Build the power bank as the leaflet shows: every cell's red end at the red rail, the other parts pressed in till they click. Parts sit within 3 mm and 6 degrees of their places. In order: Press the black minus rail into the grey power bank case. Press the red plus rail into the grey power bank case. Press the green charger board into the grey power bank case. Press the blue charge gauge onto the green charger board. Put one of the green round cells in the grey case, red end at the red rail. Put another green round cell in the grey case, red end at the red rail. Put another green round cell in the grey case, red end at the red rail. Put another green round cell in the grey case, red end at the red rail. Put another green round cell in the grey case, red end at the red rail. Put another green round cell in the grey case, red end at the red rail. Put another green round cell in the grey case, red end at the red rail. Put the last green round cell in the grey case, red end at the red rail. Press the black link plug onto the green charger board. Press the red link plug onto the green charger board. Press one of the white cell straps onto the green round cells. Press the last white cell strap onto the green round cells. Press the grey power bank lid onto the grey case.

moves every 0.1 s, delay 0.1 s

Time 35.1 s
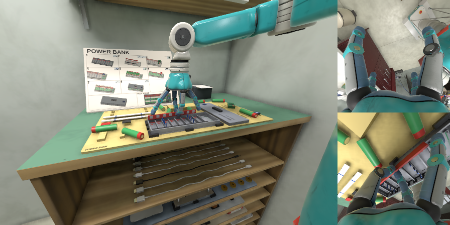C521 R508536347497600500530501405000t500495624i584500618m500508624r416500618e580467343 L395439238501600500576500566126t500573623i573500623m500427623r427500623e396419174 E459521

Rt500497500i501500500m500502499
Rt500496500m500503499r501500501
R500499499t500495500m500504499r499500500
R500499499t500492500i504500497m500507500r495500497
Rm500504500r491500493
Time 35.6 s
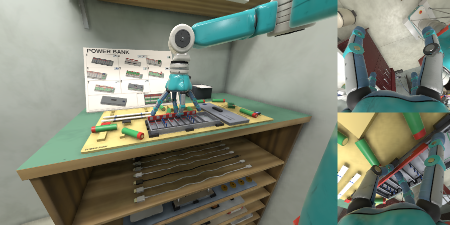C521 R508536346498600500530500405009t500490624i585500617m500512624r415500617e580468343 L395439238501600500576500566126t500573623i573500623m500427623r427500623e396419174 E459521

Rt500496499i505500496r491500493
Rt500499499i507500494m500499499r493500494
R500498500500502500500i507500494
R500496499500509500500i506500495r497500498
R499495499500519500500
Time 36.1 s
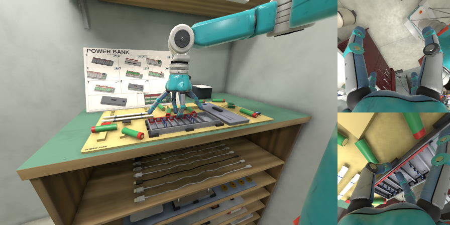C521 R508536346498600500527500404016t500485623i593500611m500515623r405500609e580468343 L395439238501600500576500566126t500573623i573500623m500427623r427500623e396419174 E459521

R498495498500534499500
R497496498500547499500
R497497498500554499500e494498501
R497498498500556499500
R496498498500556499500
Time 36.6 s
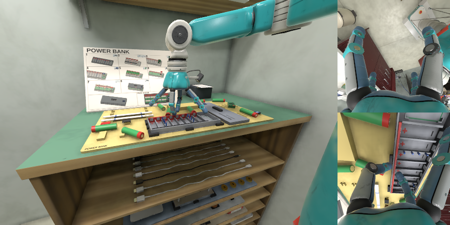C521 R507532350499600500453500412016t500485623i596500609m500514623r404500608e578464349 L397436240501600500574500567126t500573623i573500623m500427623r427500623e399416177 E459521

R497498498500553499500
R498499498500541500500e495499501
R499499498500527500500 Le499501500
R500499499500515500500
hold
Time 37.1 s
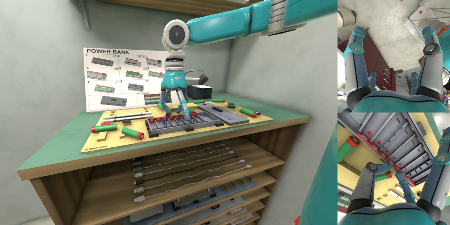C521 R505535345500600500405500469016t500485623i596500609m500514623r404500608e576467344 L395439237501600500576500566126t500573623i573500623m500427623r427500623e396419174 E459521

hold
hold
R501502499
R501505499500499501500
R500506498
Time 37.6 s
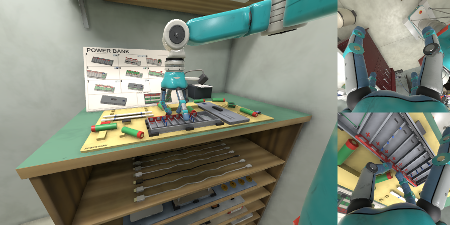C521 R505533349500600500405500469015t500485623i596500609m500514623r404500608e576465350 L397436240501600500574500567126t500573623i573500623m500427623r427500623e399416177 E459521

R501507499e498499500
R500509499t500502500m500497499e496502501
R500510499t500504499i496500504m500494498r503500503
Ri495500504r505500504
R500508499i495500504r506500505
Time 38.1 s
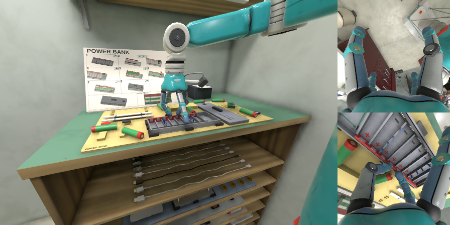C521 R506536345499600501404500471011t500487622i595500610m500511621r405500610e576467344 L395438237500600500576500565126t500573623i573500623m500427623r427500623e396419175 E459521

R499501498i495500504
R498494498i495500504r505500504
R499493499t500497502i506500495m500506502r495500495
hold
Ri507500494m500505502
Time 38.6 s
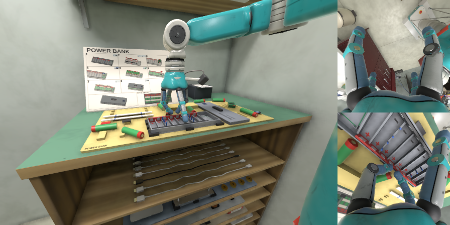C521 R505532349499600500405499469010t500488622i591500613m500511621r409500613e577464350 L397436240501600500574500567126t500573623i573500623m500427623r427500623e399416177 E459521

Rr496500497
Rm500501501r499500499
R501497499r499500500
R503491501501499500500
R507486503501497500500t500496500m500504500
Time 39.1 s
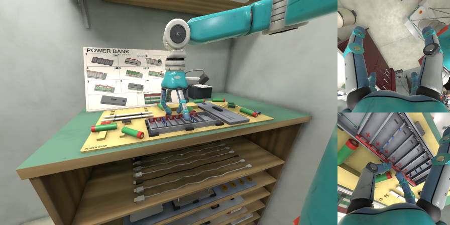C521 R505532349499600500405499469016t500485623i596500608m500514623r404500608e577464350 L397436240501600500574500567126t500573623i573500623m500427623r427500623e399416177 E459521

R515487507500494500500t500488500m500513500
R524491512500492500500t500480500m500521500
R532495517500489500500t500481500m500520500
R537498520500486500500
R541499522500484500500
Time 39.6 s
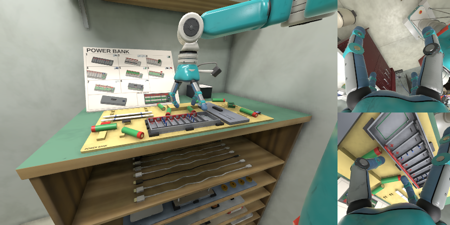C521 R517527356499600501411499454054t500465623i596500608m500533623r403500608e586461346 L397436240501600500574500567126t500573623i573500623m500427623r427500623e399416177 E459521

R544499523500483500500
R548499525500483499500
R549499526500482500500
R549499526500481500500
R548500526500481500500
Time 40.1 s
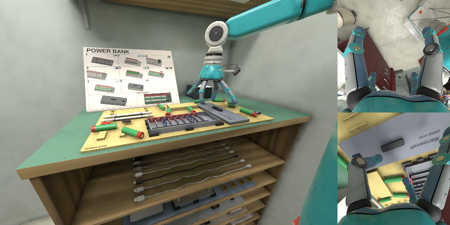C521 R542527370499600500430499428062t500462623i596500608m500538623r403500608e602456336 L397436240501600500574500567126t500573623i573500623m500427623r427500623e399416177 E459521

R546500524500483500500
R544500523500484500500
R539501521501485500500
R535502518501486500500
R529502515500488500500
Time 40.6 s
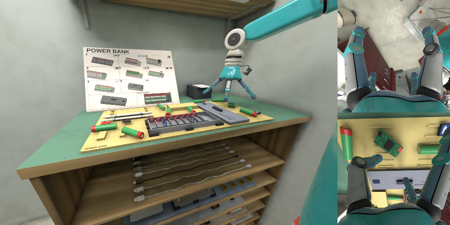C521 R565528383499600500455500411062t500462623i596500608m500538623r403500608e609453329 L397436240501600500574500567126t500573623i573500623m500427623r427500623e399416177 E459521

R522502512500492499500
R512500506500496499500
R504499501500498500500
hold
hold
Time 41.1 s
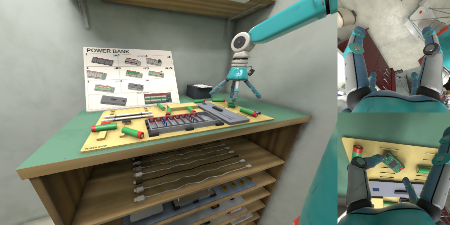C521 R573529387499600500465500406062t500462623i596500608m500538623r403500608e610453329 L397436240501600500574500567126t500573623i573500623m500427623r427500623e399416177 E459521

R500503500501500500500
R499507501
R499509500
R500509500
R500507500
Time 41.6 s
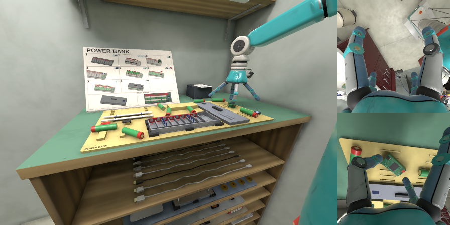C521 R573532388499600501465500406062t500462623i596500608m500538623r403500608e610454329 L397436240501600500574500567126t500573623i573500623m500427623r427500623e399416177 E459521

R500504500
hold
R501500499
Rt500505500m500496500
Rm500495500
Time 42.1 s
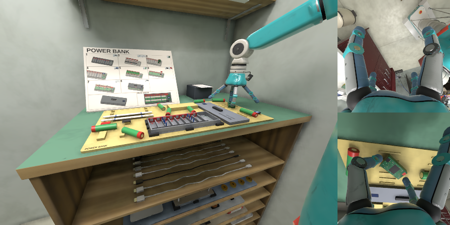C521 R573535388499600501465500406062t500462623i596500608m500538623r403500608e609455330 L397436240501600500574500567126t500573623i573500623m500427623r427500623e399416177 E459521

Rt500505500m500495500
Rt500506500m500495500
Rt500506500m500495500
Rt500501500m500498500
Rt500503498i499500501m500494498r501500501
Rt500506498i496500504m500490497r503500503
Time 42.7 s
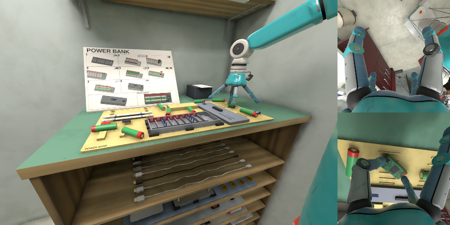C521 R573534388499600501465500406050t500469624i596500608m500533624r403500608e609455330 L397436240501600500574500567126t500573623i573500623m500427623r427500623e399416177 E459521

Ri495500504r505500504
Rt500506498i495500504m500492498r505500504
R500499500t500505499i495500504m500492498r505500504
Rt500506498i495500504m500491497r505500504
Rt500507498i495500504m500489497r505500504
Ri494500504r506500504
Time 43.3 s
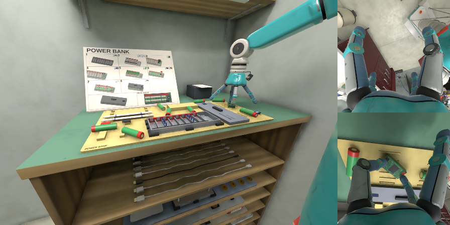C521 R573534388499600501465501406042t500473622i590500614m500528622r410500614e609455330 L397436240501600500574500567126t500573623i573500623m500427623r427500623e399416177 E459521

hold
Rr503500502
Ri497500502r504500502
Ri496500502r504500502
hold
Ri498500501r504500502
Ri498500501r504500502
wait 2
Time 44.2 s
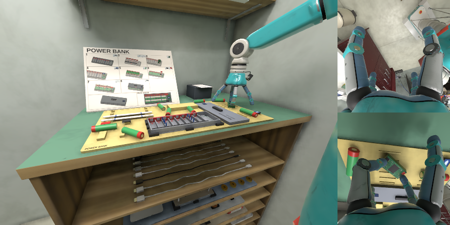C520 R573534388499600501465500406042t500473622i580500620m500528622r422500621e609455330 L397436240501600500574500567126t500573623i573500623m500427623r427500623e399416177 E459521

R499491499500502500500
R498483497500506500500
R494482493501513500500i498500501m500489496r502500501
R489485489500520500500
R485491486500526500500
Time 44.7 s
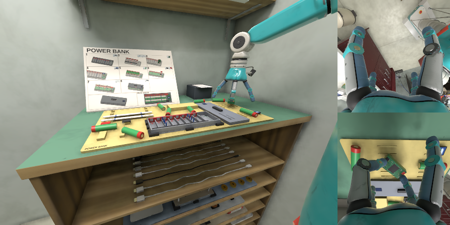C521 R571529386499600501452501412042t500473623i578500621m500528622r424500622e610453329 L397436240501600500574500567126t500573623i573500623m500427623r427500623e399416177 E459521

R482496483500532500500
R480499480500536500500
R479499478499539500500
R477499477499543501500
R476499476500545501500
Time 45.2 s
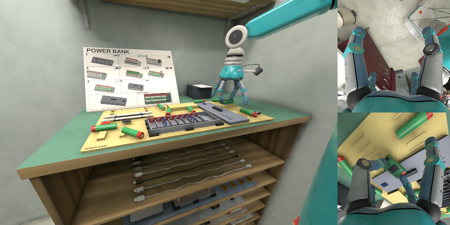C521 R560527375500600501409500459042t500473623i577500622m500528622r425500622e611452328 L397436240501600500574500567126t500573623i573500623m500427623r427500623e399416177 E459521

R476499475500546500500
R475498475499546500500
R475498476499545500500
R476499477500545500500
R478499478500543500500
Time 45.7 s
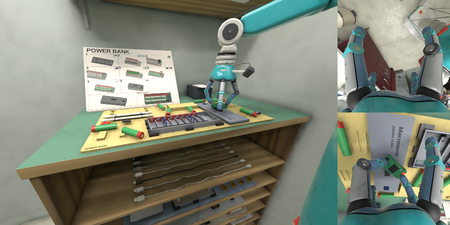C521 R547527362500600501409499542042t500473623i577500622m500528622r425500622e609453330 L397436240501600500574500567126t500573623i573500623m500427623r427500623e399416177 E459521

R479500479500539501500e491502508
R480502480499536501500
R482502483499532500500
R487503486500526500500
R490502489500520500500
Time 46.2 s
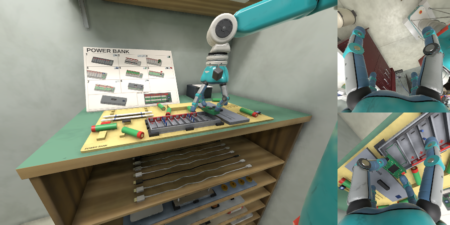C521 R536529351499600500456500590042t500473623i577500622m500528622r425500622e604455334 L397436240501600500574500567126t500573623i573500623m500427623r427500623e399416177 E459521

R494501493500512500500
hold
hold
hold
R502502500505500502500
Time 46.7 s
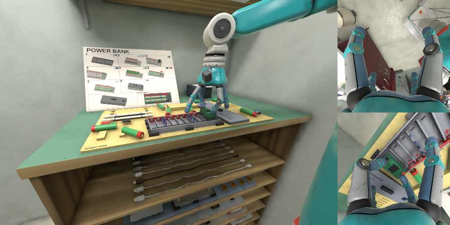C521 R534529349499600501469499595042t500473623i577500622m500528622r425500622e602456336 L397436240501600500574500567126t500573623i573500623m500427623r427500623e399416177 E459521

R503505499509500503500
R502505498506500502500
R501505499502500501500
R500503500
R500501499
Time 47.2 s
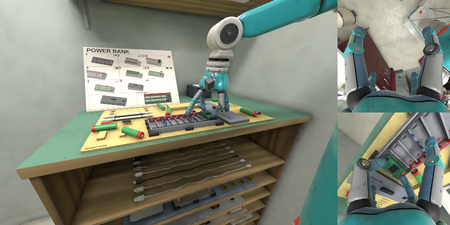C520 R534532349496600509470490595042t500473623i577500622m500528622r425500622e604456335 L397436240501600500574500567126t500573623i573500623m500427623r427500623e399416177 E459521

R501501498
R501501497499500500500
R501501498496500499500
R501500500494500498500
R499500500495500498500
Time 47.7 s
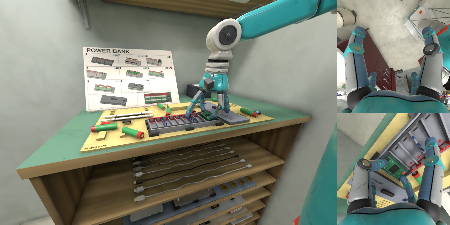C521 R534533349497600505470494595042t500474622i577500622m500529623r425500622e604456335 L397436240501600500574500567126t500573623i573500623m500427623r427500623e399416177 E459521

R497500500497500499500
hold
R499500500499500500500
R500501500
R501503500
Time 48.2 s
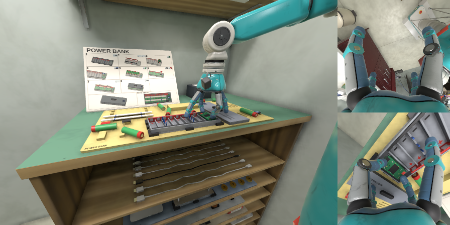C521 R534534349499600501470499595042t500474622i577500622m500529623r425500622e602457337 L397436240501600500574500567126t500573623i573500623m500427623r427500623e399416177 E459521

R501505500
R501507501
R501509500
R501511500
R501511500
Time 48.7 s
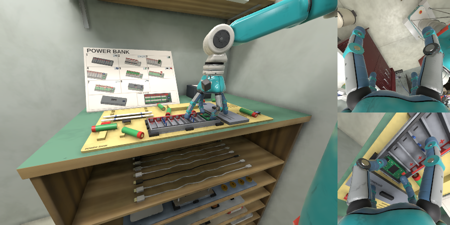C520 R534535350499600501470499595042t500473622i577500622m500528622r425500622e602458337 L397436240501600500574500567126t500573623i573500623m500427623r427500623e399416177 E459521

R501510500m500489497
R501503500t500504500i505500497m500493499r495500497
R501495500t500498501i513500492m500500501r488500493
R501493500t500494501i514500491m500505501r482500488
R501493499t500493501i512500492m500506501r484500490
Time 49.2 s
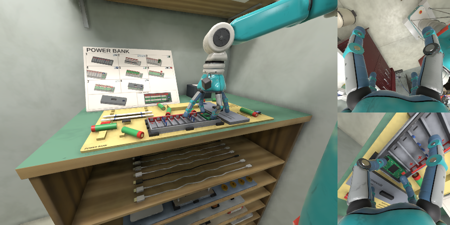C521 R534534349499600500470500595042t500472623i584500618m500528622r418500619e602457337 L397436240501600500574500567126t500573623i573500623m500427623r427500623e399416177 E459521

Rt500495501i510500492r489500492
R500498500t500498500i506500495
hold
Rr499500499
R501498500
R503492500
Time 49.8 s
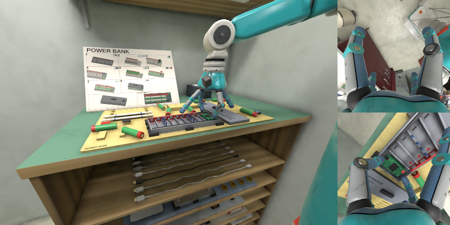C521 R534533349499600501470499595054t500466623i596500609m500534623r404500609e602457336 L397436240501600500574500567126t500573623i573500623m500427623r427500623e399416177 E459521

R508485501t500504500m500496500
R517485504501499500500t500512500m500488500
R527489507t500512500
R536495509500499500500t500512500m500488500
R542498511t500503499m500495499
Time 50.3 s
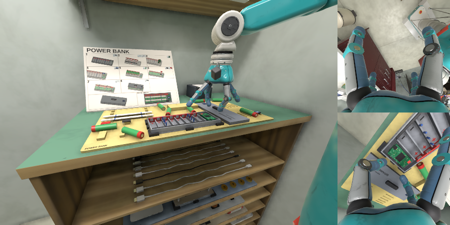C520 R541527351499600501469498595037t500475623i596500609m500526623r404500609e608453331 L397436240501600500574500567126t500573623i573500623m500427623r427500623e399416177 E459521

R546499512500498500500t500506497i497500503m500490496r504500503
R549499512t500501500i501500500m500499500r499500500e518489471
R549500512500499500500t500504499i499500501m500495498r501500501
R547501512500498500500t500506498i497500502m500493497r503500503
R545503511t500499501i501500499m500501501r499500499
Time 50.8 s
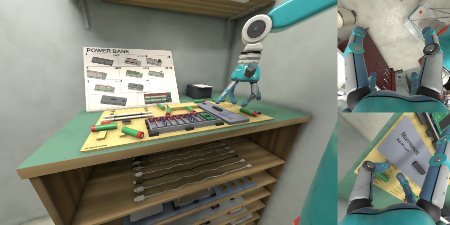C520 R566527358499600501466498594022t500482622i595500610m500518622r405500609e618446315 L397436240501600500574500567126t500573623i573500623m500427623r427500623e399416177 E459521

R541504510t500501500i501500499m500498500r501500500
R533504508500499499500t500497501i504500496m500504502r498500498
R524503507t500503499i502500498m500497499r498500499
R514501504t500499501i503500497m500501501r496500496
Rt500503499i502500498m500496498r498500498
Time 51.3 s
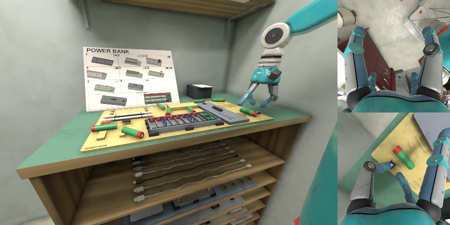C520 R586530364499600501464499593018t500484622i593500612m500515621r407500612e621443309 L397436240501600500574500567126t500573623i573500623m500427623r427500623e399416177 E459521

Rt500497502i502500498m500503502r498500498
R500499499
R500500499i502500498
R501503499500500501500
R501507499
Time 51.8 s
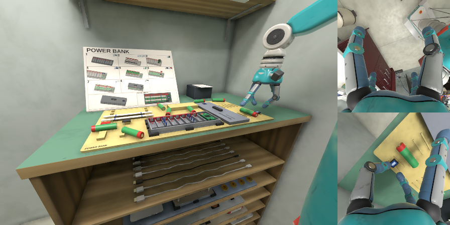C521 R587530364500600501464499593021t500482623i591500613m500517623r405500609e621443309 L397436240501600500574500567126t500573623i573500623m500427623r427500623e399416177 E459521

R500510500i504500497
R500510500
R500508499
R500505499i503500497
R500502500i503500497
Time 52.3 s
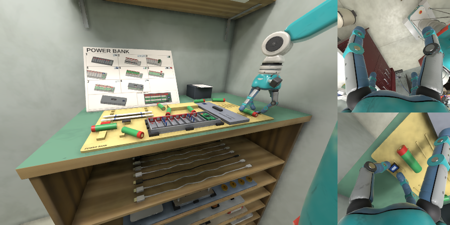C521 R587535364499600501464499593022t500482623i593500611m500517623r404500609e620444311 L397436240501600500574500567126t500573623i573500623m500427623r427500623e399416177 E459521

R500500500i503500497
Ri502500498
Rt500505500i503500497m500496500
R501499499t500506500m500495500
Rt500506500m500495500
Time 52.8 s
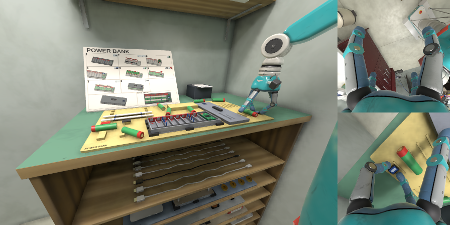C520 R587536364499600501464499593018t500484624i592500612m500516623r404500609e620444311 L397436240501600500574500567126t500573623i573500623m500427623r427500623e399416177 E459521

Rt500506500m500495500
R500499500t500506500m500495500
Rt500503498m500496498
Rt500505496i502500499m500491495r504500503
Ri499500501m500491494r505500504
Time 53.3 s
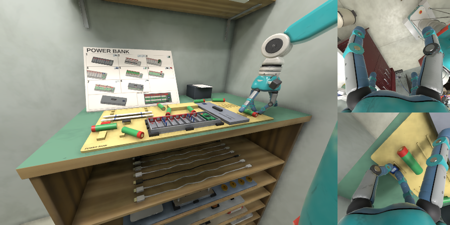C520 R587536364499600501464499593009t500489624i592500612m500512624r404500609e620444311 L397436240501600500574500567126t500573623i573500623m500427623r427500623e399416177 E459521

Rt500507497i497500502m500491496r505500504
R500499499i495500503r505500504
R500498499i496500503r505500504
Ri494500504r506500504
Ri494500504r506500504
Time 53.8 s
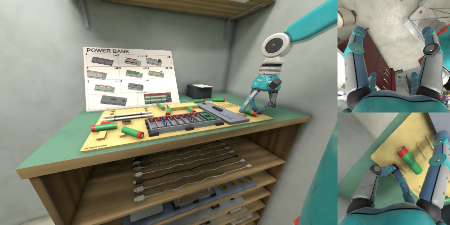C520 R587536364499600501464499593003t500492622i588500615m500509622r412500615e620444311 L397436240501600500574500567126t500573623i573500623m500427623r427500623e399416177 E459521

R501499500r506500504
Ri496500502r506500503
R500498500
R499491500i497500501
R497483499
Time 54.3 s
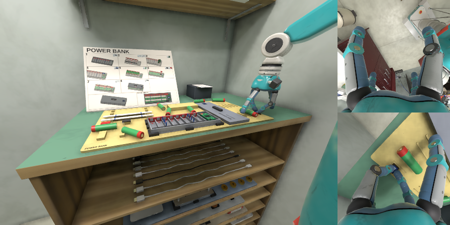C521 R587535364499600501464499593003t500492623i581500619m500509622r420500620e620444311 L397436240501600500574500567126t500573623i573500623m500427623r427500623e399416177 E459521

R487479496
R476480493e502502498
R466487491500501500500
R459495489
R454499488500501500500
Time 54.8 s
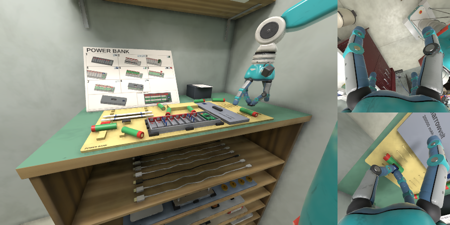C520 R575527361499600501465498594003t500492623i580500620m500509622r421500620e621444310 L397436240501600500574500567126t500573623i573500623m500427623r427500623e399416177 E459521

R450499486500502500500
R449500486
R451501486500502500500
R454504487
R458506489500501501500
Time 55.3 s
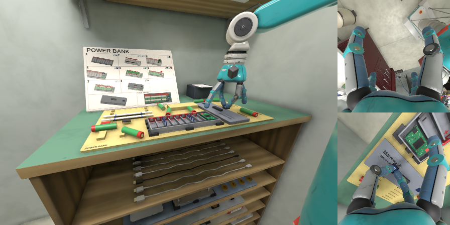C521 R548527353499600501468499595003t500492623i580500620m500509622r421500620e613449324 L397436240501600500574500567126t500573623i573500623m500427623r427500623e399416177 E459521

R466505491500501501500
R475504492500501500500
R486502495
hold
hold
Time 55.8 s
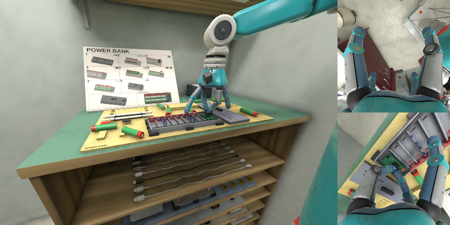C521 R534530349499600501469499595003t500492623i580500620m500509622r421500620e603456336 L397436240501600500574500567126t500573623i573500623m500427623r427500623e399416177 E459521

hold
hold
R500501500
R500502500
R500502500
R500503500
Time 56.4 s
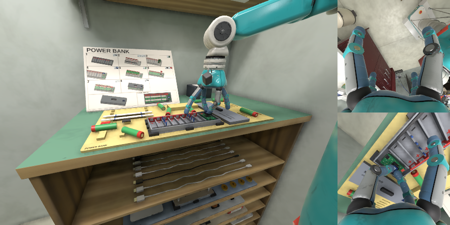C521 R534531349499600501469499595003t500492623i580500620m500509622r421500620e603456336 L397436240501600500574500567126t500573623i573500623m500427623r427500623e399416177 E459521

hold
R501502499
R501504499
R501506499
R501508499
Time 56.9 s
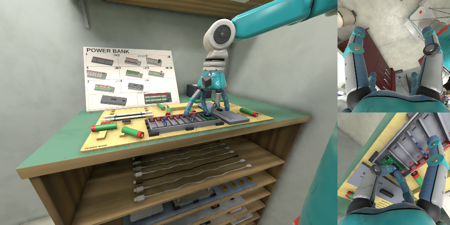C520 R534532349499600501469498595003t500492622i580500620m500509622r421500620e602457337 L397436240501600500574500567126t500573623i573500623m500427623r427500623e399416177 E459521

R501509499
R501510500
R501508500
R501504500t500502499i504500498m500496498r496500498
R501499500t500497500i511500493m500501500r489500493
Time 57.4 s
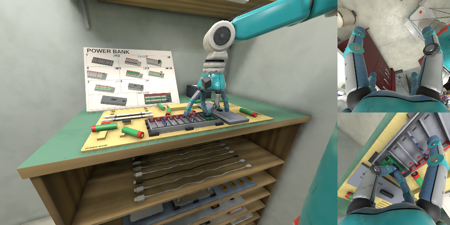C520 R534533350499600502469498595003t500492622i580500620m500509622r421500620e602457337 L397436240501600500574500567126t500573623i573500623m500427623r427500623e399416178 E459521

R501496499t500494501i512500492m500505501r488500492
R501495499t500493501i510500493r490500493
Rt500496501i506500496r494500496
R500498500i504500497r496500497
Ri503500497r497500498
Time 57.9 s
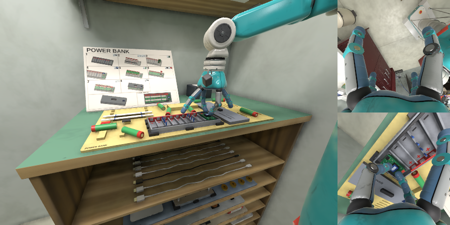C520 R534532349499600501469499595014t500486623i592500611m500513623r408500611e602457336 L397435240501600500574500567126t500573623i573500623m500427623r427500623e399416177 E459521

Ri503500498r497500498
R500497500
R497492502
R493487505t500496500m500504500
R484488512500499500500t500488500m500513500
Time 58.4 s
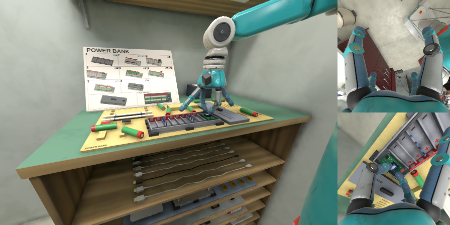C521 R533530349499600501469499595015t500486623i597500608m500514623r404500608e602457337 L397435240501600500574500567126t500573623i573500623m500427623r427500623e399416177 E459521

R474491520500498499500t500480500m500520500e474505518
R465495527500497500500t500476500m500525500
R459498531500497500500
R457500532500497500500
R455499533501496500500
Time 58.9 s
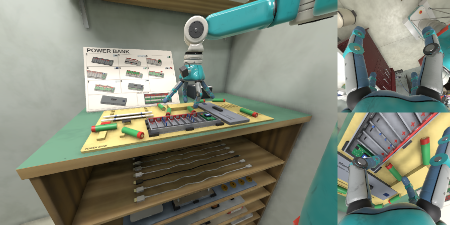C521 R518527361499600500466500594063t500461623i596500608m500537623r404500609e588461345 L397436240501600500574500567126t500573623i573500623m500427623r427500623e399416177 E459521

R457500531501496500500
R461501529501497500500
R468500524501498501500
R476500518e472504503
R488500510501499500500e484501501
